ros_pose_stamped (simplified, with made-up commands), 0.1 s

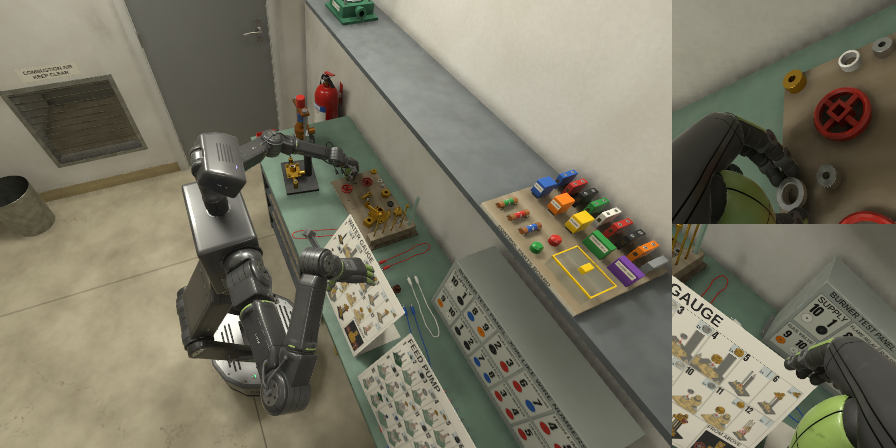R 305 -315 1205, -1 0 -100, 100 0 -1, 96, tips 15 -12 123, 21 106 124, 4 106 125, -13 107 122, -28 104 102. L 660 373 849, 0 1 -100, -92 -38 0, 25, tips 15 -27 125, 24 -67 126, 6 -67 126, -10 -41 66, -21 -39 60. Base. Camera 46 -726 2114, 27 54 -80, 92 -40 4
right_pose: {position: {x: 0.3047, y: -0.3149, z: 1.2049}, orientation: {x: -0.705, y: -0.709, z: 0.003, w: 0.001}}
right_gripper: {position: 0.0960}
right_thumb: {thumb_x: 0.0149, thumb_y: -0.0121, thumb_z: 0.1230}
right_index: {index_x: 0.0211, index_y: 0.1057, index_z: 0.1242}
right_middle: {middle_x: 0.0039, middle_y: 0.1063, middle_z: 0.1253}
right_ring: {ring_x: -0.0125, ring_y: 0.1067, ring_z: 0.1216}
right_little: {little_x: -0.0282, little_y: 0.1044, little_z: 0.1022}
left_pose: {position: {x: 0.6600, y: 0.3732, z: 0.8492}, orientation: {x: -0.832, y: 0.555, z: 0.002, w: 0.003}}
left_gripper: {position: 0.0250}
left_thumb: {thumb_x: 0.0150, thumb_y: -0.0266, thumb_z: 0.1246}
left_index: {index_x: 0.0238, index_y: -0.0666, index_z: 0.1256}
left_middle: {middle_x: 0.0063, middle_y: -0.0666, middle_z: 0.1257}
left_ring: {ring_x: -0.0096, ring_y: -0.0407, ring_z: 0.0659}
left_little: {little_x: -0.0214, little_y: -0.0388, little_z: 0.0596}
base: {forward: 0.0000, left: 0.0000, turn_left: 0.000}

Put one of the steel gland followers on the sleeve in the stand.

right_pose: {position: {x: 0.3049, y: -0.3150, z: 1.2048}, orientation: {x: -0.705, y: -0.709, z: 0.003, w: 0.000}}
right_thumb: {thumb_x: 0.0149, thumb_y: -0.0120, thumb_z: 0.1231}
left_pose: {position: {x: 0.6602, y: 0.3732, z: 0.8493}, orientation: {x: -0.832, y: 0.555, z: 0.002, w: 0.003}}
left_gripper: {position: 0.0084}
left_thumb: {thumb_x: 0.0150, thumb_y: -0.0286, thumb_z: 0.1246}
left_index: {index_x: 0.0238, index_y: -0.0606, index_z: 0.1256}
left_middle: {middle_x: 0.0063, middle_y: -0.0613, middle_z: 0.1256}
left_ring: {ring_x: -0.0096, ring_y: -0.0408, ring_z: 0.0654}
left_little: {little_x: -0.0209, little_y: -0.0388, little_z: 0.0591}
base: {forward: -0.0002, left: 0.0003, turn_left: 0.000}
